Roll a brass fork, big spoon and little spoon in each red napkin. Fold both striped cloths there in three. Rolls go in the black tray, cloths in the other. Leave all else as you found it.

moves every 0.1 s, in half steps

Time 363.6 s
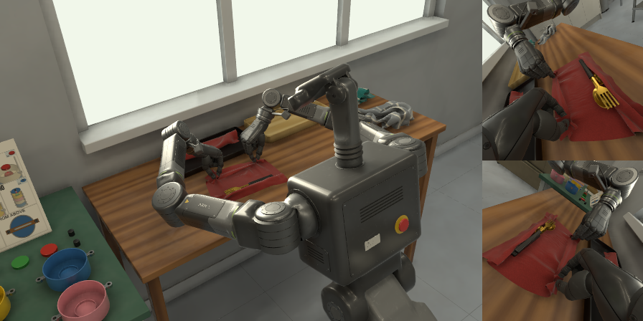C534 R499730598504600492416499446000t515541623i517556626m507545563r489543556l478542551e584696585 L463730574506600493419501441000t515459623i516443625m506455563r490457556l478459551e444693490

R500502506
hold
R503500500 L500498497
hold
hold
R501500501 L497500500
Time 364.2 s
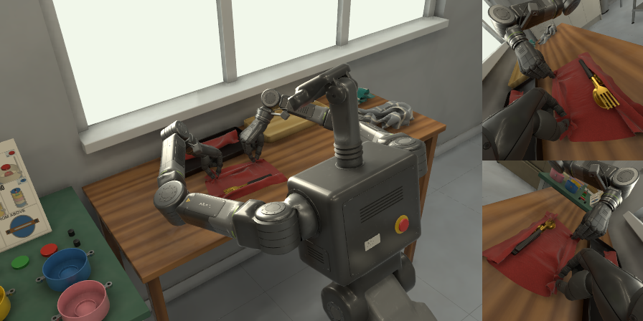C534 R499730599504600492416499446000t515541623i517556626m507545563r489543556l478542551e583696585 L463730575507599492419501441000t515459623i516443625m506455563r490457556l478459551e445693491

R501500507t500504498i500492497m500500502r500499501l501499501 L494500503t501498499i501506498m500500501r500500501l500500501
R502502509t500497500i499499499m500500504r500498504l501498503 L491502502t500504501i500500499m500500502r500500504l501502503
R504502510t500494501i499502500m500499509r500499506l501498505 L489502502t500508502i499496501m500503508r500501506l501503505
R504502510t500488501i499509500m500499506r500498508l501498507 L489502499t500514502i499490501m500501509r500502508l501502506
R504500510t500494501i499506500 L489500499t500507501i499494501
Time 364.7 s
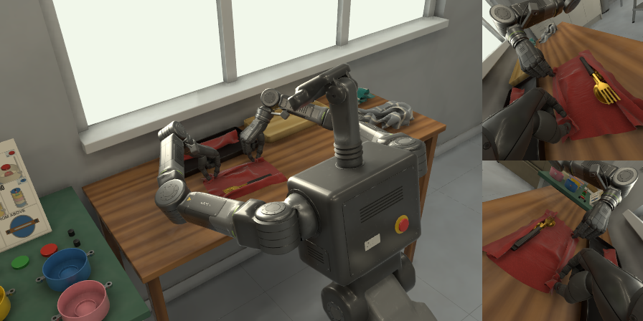C534 R499731601504600492416499446001t515535624i516559625m507544570r490541562l479540557e582695585 L460731576507599492419501441003t515466624i516439626m506457570r490458562l479461556e445693492

Rt500492501i499508500m499500502 Lt500508500i499492500m500499504r500502503l500499503
R503498500500500500500t500494500i500506500l500500501 Li500496500r500500502l500500502
Rm500500502 Lr500500501
Rm500500502
Rm500500502
hold
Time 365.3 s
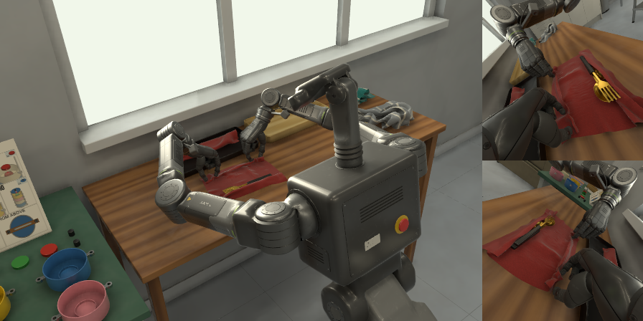C534 R499731602504600492416499446014t515526624i515568625m506544573r490540566l479539560e582695585 L459731576506600492419501441015t515474624i515432626m506456574r490460566l478461560e446693493

hold
R501490499t500499500 L500490497501500501500t500501500
R501480499501500501500t500498500i499501500 L502480496503500503500t500502500
R503468500503500503500 L502468496
R506462497504500502500t500498500i500502500 L503462494503498503500t500502500i499498499e493480495
R510458491506502503500 L503458489504498504500e487480485
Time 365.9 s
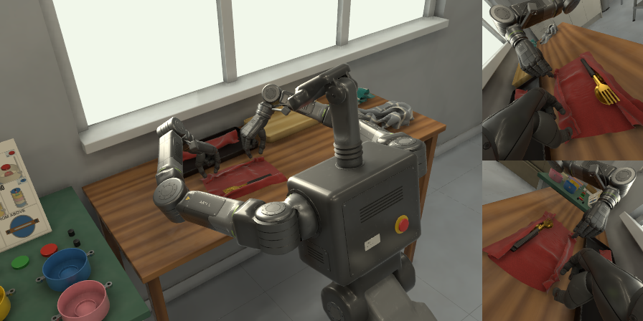C534 R499726603503600493416499446017t515524624i515569625m506544574r490540566l479539560e583693586 L460726576505600494419500441017t515476624i515432625m506456574r490460566l478461560e444691492

R514456482507506505500t500498500i500502500 L505456479508494506500t500502500
R520462471508514503500e548492511 L510462469508488506500i500498500
R524470464508520503500 L512468462507482507500
R528476459508522503500i500501500 L515476457507478507500
R528480459508522503500t501499500i500501500 L515478454507478507500t500501500i500499500
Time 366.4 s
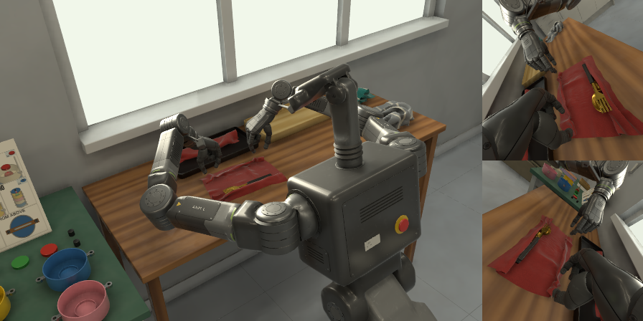C534 R503719597500600500411500455019t515523624i515571625m506544574r490540566l479539560e595692588 L461719570499600499425499434020t515477624i515429625m506456574r490460566l478461560e437689480

R526478460508520503500 L514480455507478505500
R526480460507520505500t500498500i500501500 L514480455507480505500t500502500i500498500
R525480462507518505500 L513482458505480506500
R523482466506518503500i500501500 L513482461505482506500
R518486473504514502500 L510486469504486504500
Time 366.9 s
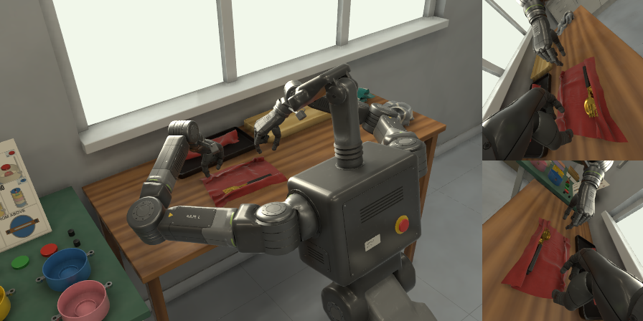C534 R510714588497600507404499471022t515521624i515572625m506544574r490540566l479539560e606692588 L464714559494600505439500421022t514479624i515427625m506456574r490460566l478461560e432688467

R514490479504510502500 L507490478503490503500
L503494489
R503496494
hold
L501498499
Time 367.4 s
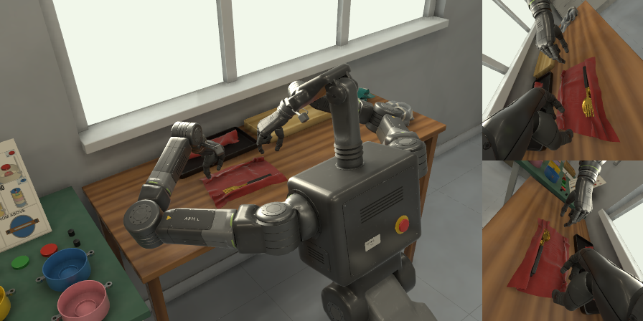C534 R512713585497600509403499477022t515521624i515573625m506544574r490540566l479539560e609691588 L465713556492599506444500417023t514479624i515427625m506456574r490460566l478461560e431687464

hold
R502500496 L503498494501502499500
R503502492499496501500 L506502492501506499500
R505508482497492503500i500501500 L508508488502510496500e498504489
R507510475496488504500 L511512482502512493500
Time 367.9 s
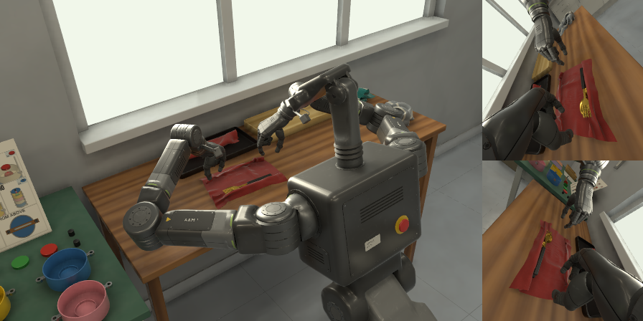C534 R512714582496600508403498474023t515521624i515573625m506544574r490540566l479539560e609692588 L466714554494600507440502420023t514479624i515427625m506456574r490460566l478461560e431688463

R509516468493484504500t500499500 L514514477502516490500t501501500i500499500
R510518467491482505500 L517518474502520490500
R510520464491480505500 L518520473503520489500
R510518461493480507500e514516495 L517520471503520489500t500501500
R510518461493480507500t500499500i499501500 L517520471502522487500t500501500i500499500
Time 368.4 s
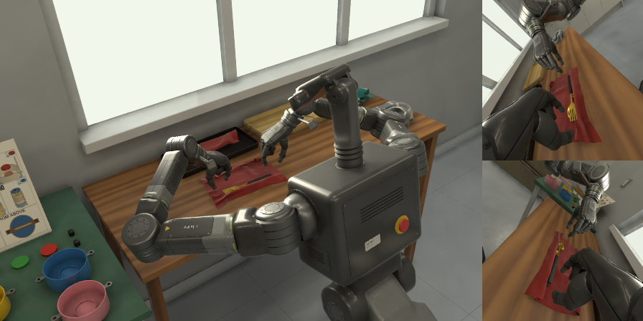C534 R514719574490600500409491459024t515520624i515574625m506544574r490540566l479539560e612697587 L470719548504599510428510431024t515480624i515426625m506456574r490460566l478461560e430692457

R510520461490480507500 L518522473501522489500
R509522465491480505500i500501500 L515524475502520490500t500501500
R509526468491482505500 L512526478503516492500
R507528475493486504500 L509528483500512494500
R505532485 L508530490
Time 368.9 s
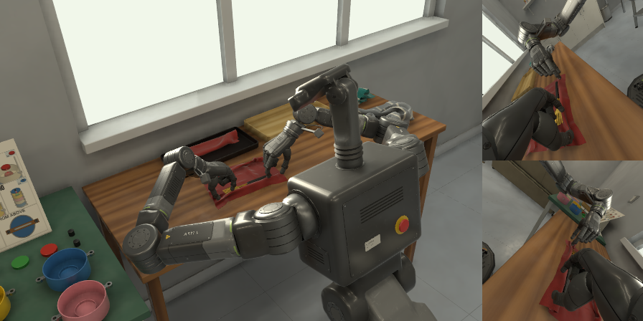C534 R516725566487599492417484447025t515519624i515575625m506544574r490540566l479539560e615702585 L474726543513599510420516442025t515481624i515425625m506456574r490460566l478461560e431697453

R502530493 L504526496
R500524497 L503522500
R501514499 L500512500
hold
hold
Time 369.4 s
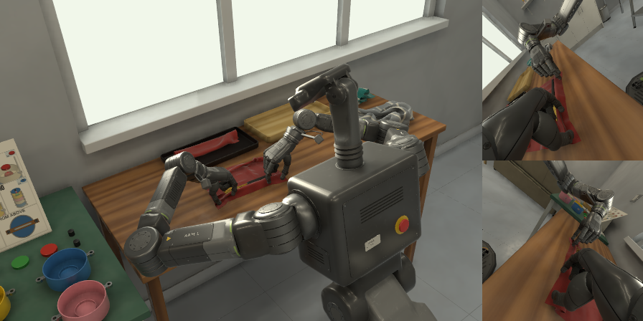C534 R516730565487599491417484447025t515519624i515575625m506544574r490540566l479539560e616705584 L474730543513599509420516442025t515481624i515425625m506456574r490460566l478461560e431700453

hold
L501498499
R501500499
L503500500
R500502497 L503502500
hold
R500502497 L501502499
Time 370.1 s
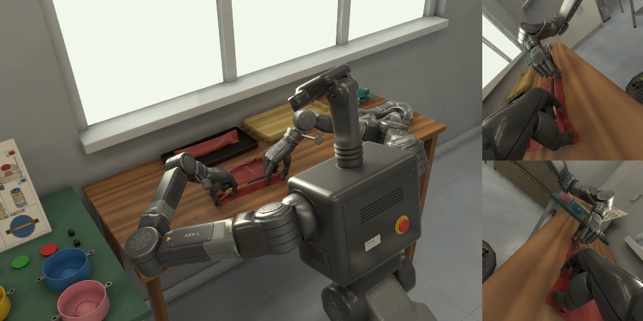C534 R516730565487599491417484447025t515519624i515575625m506544574r490540566l479539560e616705584 L474730543513599509420516442025t515481624i515425625m506456574r490460566l478461560e432700453

hold
R501502499 L501502499
hold
hold
Rt500499501
Lt500501501
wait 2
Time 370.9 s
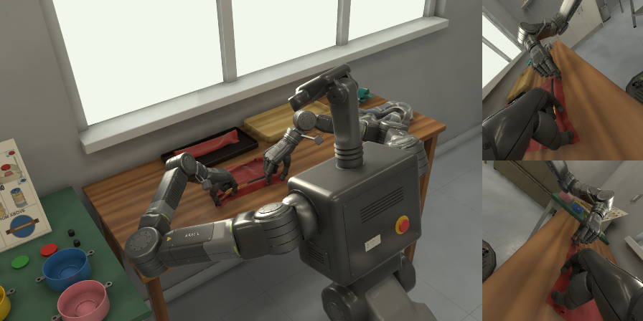C534 R516731565487599491417484447025t515519625i515575625m506544574r490540566l479539560e616705584 L474731543513599509420516442025t515481624i515425625m506456574r490460566l478461560e432700453

R503500494 L505500493
R506500492t501498500 L508500488
R509500489 L509500483
R511500488 L509500483501500499500
R508500488t501498500 L508500485t501502500
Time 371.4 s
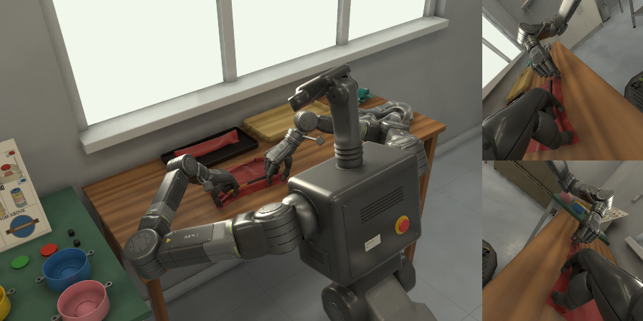C534 R517731564487599491417484447025t515519625i515575625m506544574r490540566l479539560e617705584 L475731541513599509420516442025t514481625i515425625m506456574r490460566l478461560e431700451

R508500488 L509500483
R508500488 L511502485
R509500489 L511502485
R509500489 L509500483t502501500
R509502489 L508502485
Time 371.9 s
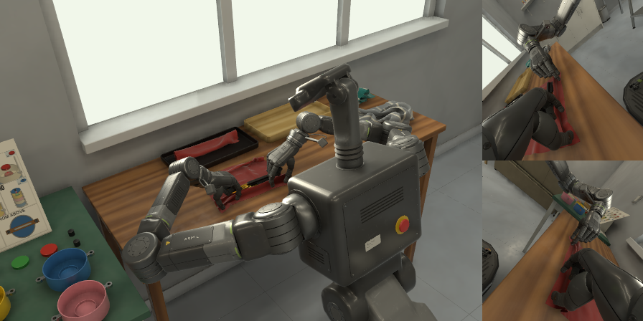C534 R519731561487599491417484447026t514518624i515575625m506544574r490540566l479539560e618705583 L478731537513599510420516442026t514482624i515425625m506456574r490460566l478461560e431700448

R508500488t502499500 L508502485
R509500489 L509500483
R509500489 L509500483
R511500488 L509502483
R509500486 L508502485
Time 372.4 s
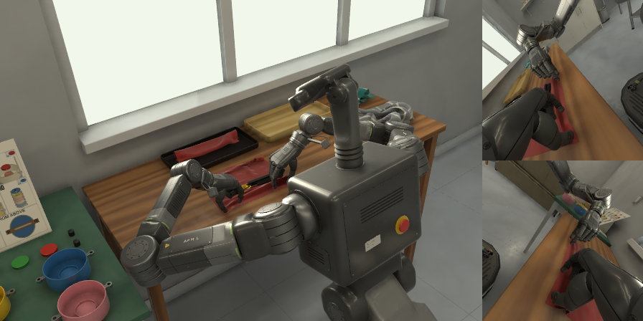C534 R520731559487599491417484447026t515518624i515575625m506544574r490540566l479539560e620705583 L479731534513599510420516442026t515481624i515425625m506456574r490460566l478461560e431700445

R508500488 L509500483
R508500488 L511500485
R509502489 L509502486
hold
Rt501499500 L503502494t502502500
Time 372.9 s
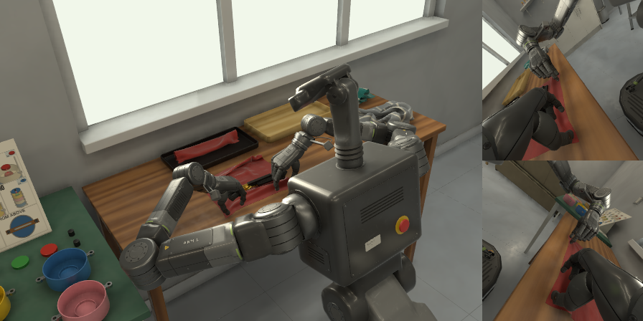C534 R522731556487599492417484447025t515519624i515575625m506544574r490540566l479539560e622705582 L481731531513599510420516442025t515481624i515425625m506456574r490460566l478461560e431699442

hold
hold
R500500497501502499500 L501500499499498501500
R500500497501504499500 L501502499497496503500
R499502499503506497500 L501502499496494504500
R500502500503508494500 L503502500497492506500
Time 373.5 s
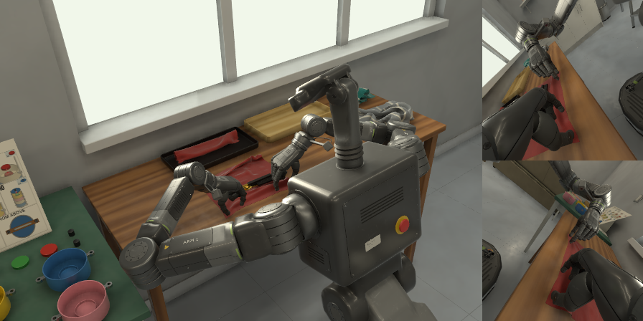C534 R522731556488599493416486448026t515518624i515575625m506544574r490540566l479539560e621705583 L481731531512599509421514441025t516481624i515425625m506456574r490460566l478461560e431699443

R500502500505508493500t500499501 L501502501495490507500t501503501
R500502500503510492500 L501502501495490507500
R499502501503510492500t500498501 L500502503493490507500
R499502501503512492500 L500502503493488507500
R500502500505510493500 L501502501494490508500
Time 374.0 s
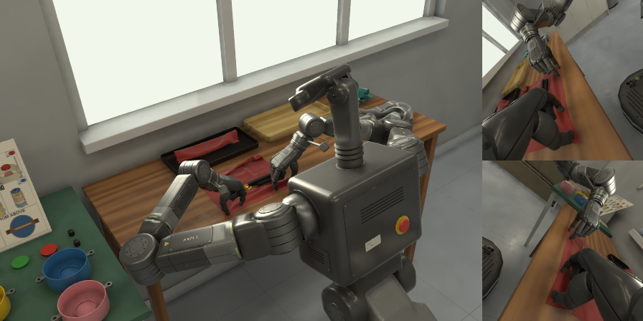C534 R522731557495600497411494456025t515519625i515575625m506544574r490540566l479539560e619704584 L481732532505600504426506433026t516482625i515425625m506456574r490460566l478461560e431698445

R499502499505508493500 L503502500495492507500t500502500
R499502499503506494500t500497500 L503502500497494506500
R500500500503506494500 L501500501497494503500t500502500
L500500500t499501500
hold
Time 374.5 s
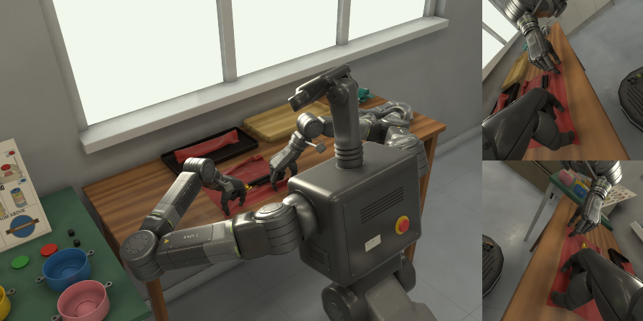C534 R522732557500600500408500461026t515518625i515575625m506544574r490540566l479539560e616703584 L481732532501600500429501429027t516483624i515425625m506456574r490460566l478461560e430697447

hold
Lt499500500
hold
R501500499
L501500499
R501502499t499500500
hold
L501502499t499500500
hold
Rt500501500
hold
L500502500500500500500
Lt500499500
hold
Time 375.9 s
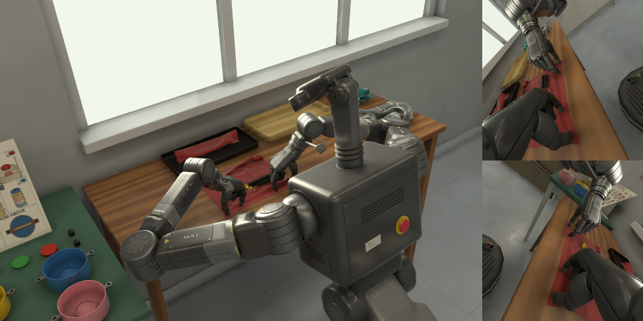C534 R522732557500600500408500461026t515518624i515575625m506544574r490540566l479539560e616703584 L481732532500600500430500429026t515482624i515425625m506456574r490460566l478461560e430697447

Lt500498500i500501500
R500500500t500505499i500495499m500500499l500500499 L503500500t500496500i500503500r500500499l500500499
R499500499t501508499i501492499m500500497r500500497l501500497 Lt500492499i500506499m500500497r500500497l501500497
Li501506499
Rt500506499i500495499m500500497r500500497 L503500500t501493499i501506499m500500497r500500497l501499497
R500500497t500505500i500496500m500500497r500500497l501500497 Lm500500497r500500497l501499497
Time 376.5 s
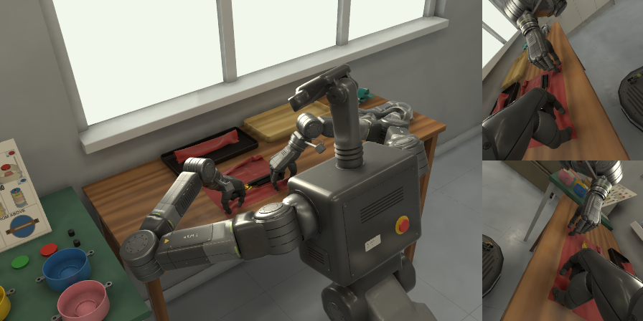C534 R521732557500600500408500461014t515526623i516567624m506544571r490540563l479539557e616703584 L481732532500600500430500429015t515474623i516432624m507456571r490460563l479461556e430697447

R497500497t500504500m500500497 L504498502t500496500i500503500m500500497
Rt500504500i500497500m500500497r500500497 L504500502t500497500i500503500m500500497r500500497l500500498
Ri500497500m500500497r500501498l500501498 Lt500497500m500500497r500500497l500500498
Rl500501499 Lt500497500i500502500m500500497r500499498l500499498
Rt500501500i499500500 Li500502500m500499498l500499499
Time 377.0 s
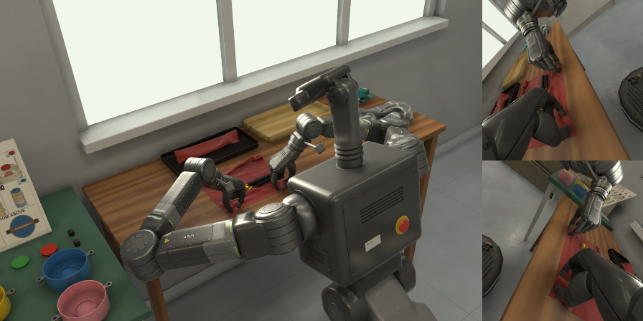C534 R521732557499600500408499461009t515530623i516563625m506544566r490541559l479540553e616703585 L481732532500600500430501429010t515471623i516436624m507456566r490460559l479460553e431697448

R500500497t500499500i499501500m500500502r500500501l500500501 L503502500t500497500i500502500
R499500499t500498501i499503501r500499503l500500502 L504500502i500502500r499499499
R499502499t500497501i500503501m500500507r500500506l500499505 Lr499499500
R499502499t500498501i500502501m500500507r500500506l500499505 Lt500498500i500502500m500500501l500500501
R499500499t500504499i500496499m500500504r500500503l501500503 L503500500t500497500i500502500
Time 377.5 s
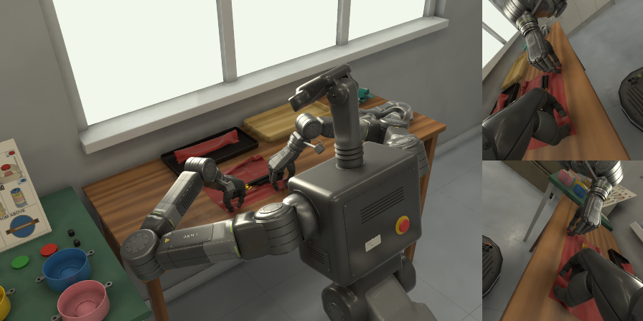C534 R520732557499600500408499461011t515528624i516565625m506543573r490540565l478539559e615703585 L481732533500600500429501429006t515468624i516438624m507455565r490458559l478459553e431697448

Rt500506499i500494499m500500498r500501498l501501498 L504500502i500503500
Rt500507499r500500497 Lt500496499r500500499l500500499
R500500497i500496499m500500497r500500497 Li500502500
Rm500500497r500500497l500500498 L503500500t500499500r501500500l501500500
Ri500499500m500500497l500500498 Lt500501500i500499500m500501501r500500501l501500501
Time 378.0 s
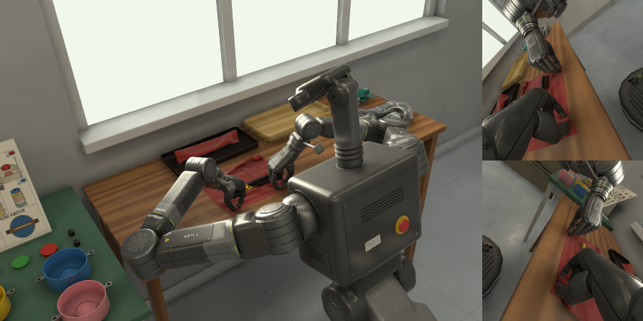C534 R520732556499600500408499461001t515535623i516559624m507543569r490540562l479540556e615703585 L482732533501600500429501429001t515465623i516441624m507455566r490458558l478459553e431698449

Rt500499501i500501501m500501498r500501498 L501500499t500502501m500501502r500500502l501501502
Li499498501m500501503r500501503l500501503
Rm500500501r500500501l500500501 Lt500502501i499498501m500500503r500501503
Rm500500502l500500502 Lm500500503l500500502
Rr500500502 Lr500500502
R500500500t500498500i499501500m500500502r500500502l500500502 Lt500503501i500498501m500500502r500500502l501500502
Rt500498501m500499504r500499503l501499503 L501500501t500501500m499500504r500501504l501501503
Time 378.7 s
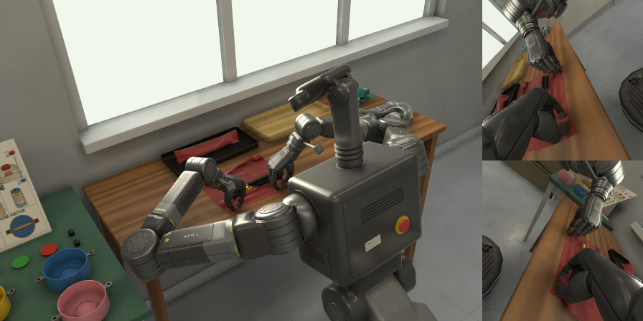C534 R520732556499600500408499461002t515534624i516560625m507544569r490541562l478540556e614703585 L482732533501600501429501429002t515466624i516440625m507457571r490459563l479460557e431698449

R499500499i500501501r500499503 Lt500496499i500503499m499500502r500500501l500500501
Ri500501500m499500504r500500503l500499502 Lt500494499i500505499m500500498r500500497l500500498
R499502499t501504499i501495499m500501501r499500500 L503500500r500500497
Rt501507498i501493498m500500497r500500497l500500498 L503500500m500500497r500500497l501499498
R501500499 Lt500497499i500502499m500500497r500500497l501499498
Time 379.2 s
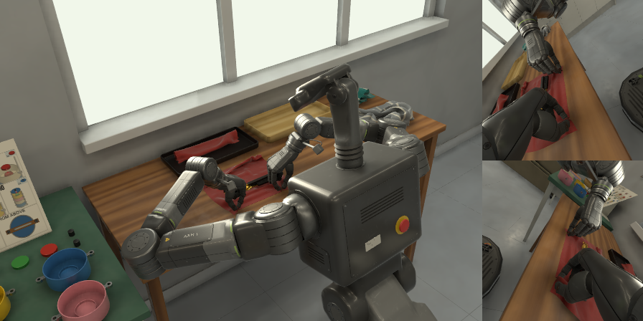C534 R519732556500600500408500461000t516538623i517556624m507543572r490540564l479539558e614703585 L482732534501600500429501429000t516461623i516445624m506457569r490460562l479460556e431698449

Rm500500497r500500497l501501497 Li500502499m500500497l500499498
Rm500500497r500500497l501501497 Lt500498500m500500497r500499497l500500498
R501500499m500500497 L501500499i500502500m500500497l500500498
Rt500502500m500500497r500500497l500500498 Lm500499498l500499498
R501502499m500500497r500501498l500501498 Lr499499499
